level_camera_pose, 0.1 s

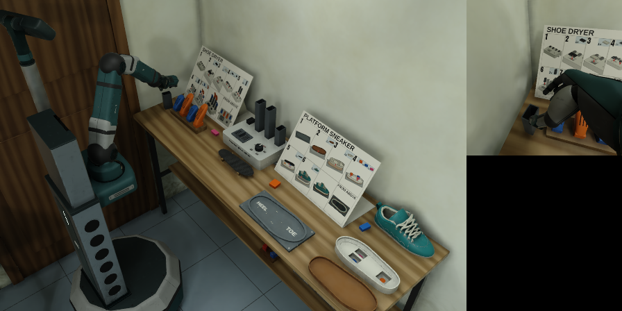R -363 1227 1962, -31 79 52, 86 0 52, 38, tips 15 11 124, 15 83 125, 7 44 74. Base. Camera 1370, -1 66 76, 100 2 0
R409807741469579552586500552038t500500500i500500500m500500500 B500500500

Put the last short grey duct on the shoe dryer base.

R408808741468579553586500552038i500501500m500500499
